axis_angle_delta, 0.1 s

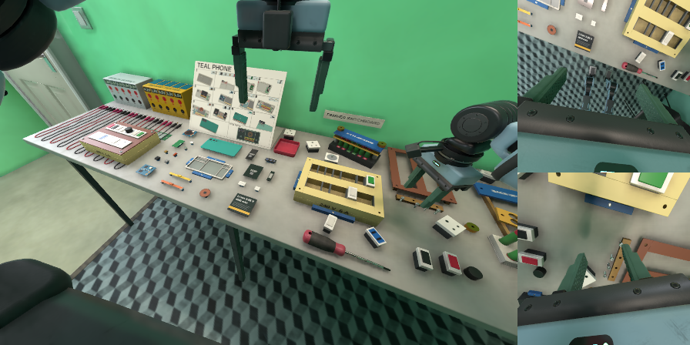R 617 -305 81, 1 0 -100, 94 33 0, 55. L 514 71 332, 0 0 -100, 0 -100 0, 110. Base. Head 15 44. Camera 206 21 458, 70 19 -69, 26 -97 0

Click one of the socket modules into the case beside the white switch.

right position: -2.1 -4.6 -0.7; rotation: -0.01 0.04 1.00 12.5
left position: 0.0 0.0 0.0
